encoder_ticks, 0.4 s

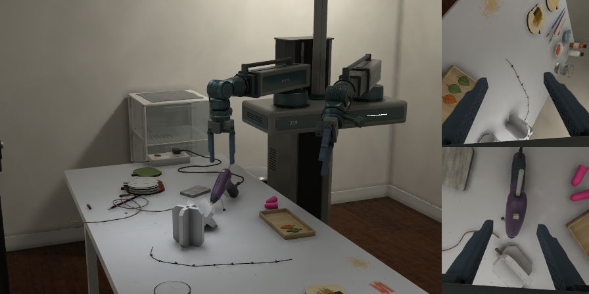R joints 62 3 2 2 -90 -17, 245 -525 902, 2 2 -100, 71 70 3, 62. L joints -43 128 88 0 -46 -86, 627 -360 969, 51 -47 -72, 57 -43 70, 80. Torso joints 651. Camera 2071 -1219 1446, -91 34 -25, 35 93 -1
2756,3,2,2067,1020,1859,62,1564,128,88,2049,1528,1069,80,651

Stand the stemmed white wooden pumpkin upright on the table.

2769,9,9,2105,1037,1776,22,1564,128,88,2049,1527,1069,80,652
